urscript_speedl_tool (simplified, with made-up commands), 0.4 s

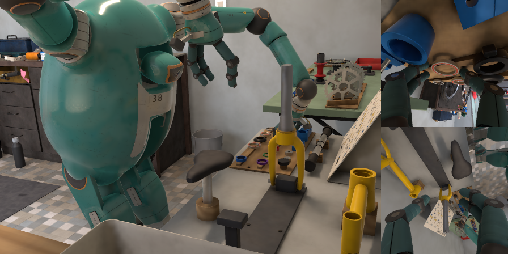R 51 161 854, 26 94 24, -67 0 75, 58, tips 0 -38 146, 12 37 147, -12 37 147. L 329 502 1460, -21 83 52, -85 10 -51, 58, tips 0 38 145, 12 -37 147, -12 -37 147. Base. Camera 522, -2 30 95, 100 6 0

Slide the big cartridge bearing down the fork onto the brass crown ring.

right: speedl(in_tool([0.000, 0.000, 0.000, 0.00, 0.00, 0.00]), a=5)
right: rq_move(137)
right: set_thumb([0.000, 0.000, 0.000])
right: set_index([0.000, 0.000, 0.000])
right: set_middle([0.000, 0.000, 0.000])
left: speedl(in_tool([0.000, 0.000, 0.000, 0.00, 0.00, 0.00]), a=5)
left: rq_move(167)
left: set_thumb([0.000, -0.015, 0.000])
left: set_index([0.000, 0.016, 0.000])
left: set_middle([0.000, 0.016, 0.000])
set_base([0.000, 0.000, 0.000])
